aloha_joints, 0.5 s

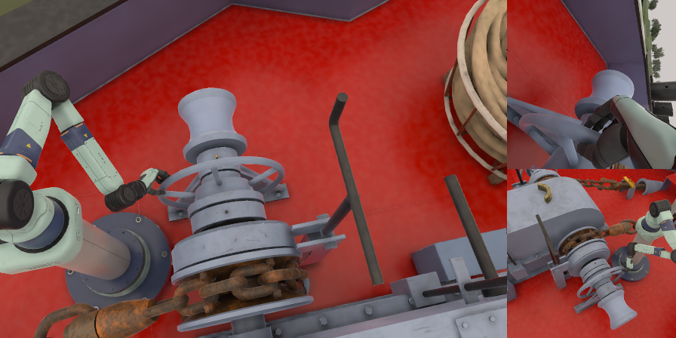R joints -79 104 -35 123 -3 -81 0, 324 156 491, 53 -12 -84, 6 99 -10, 19, tips 19 24 124, 22 60 126, 5 58 125, -13 52 122, -29 56 110. Camera 562 -376 1865, 7 36 -93, 98 -20 0
[-1.376, 1.816, -0.616, 2.143, -0.045, -1.409, 0.006, 0.20, 0.019, 0.024, 0.124, 0.022, 0.060, 0.126, 0.005, 0.058, 0.125, -0.013, 0.052, 0.122, -0.029, 0.056, 0.110]

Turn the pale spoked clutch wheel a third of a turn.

[-1.248, 1.650, -0.976, 2.134, -0.506, -1.428, 0.250, 0.04, 0.015, 0.062, 0.109, 0.019, 0.036, 0.116, 0.005, 0.048, 0.120, -0.012, 0.046, 0.119, -0.026, 0.051, 0.108]
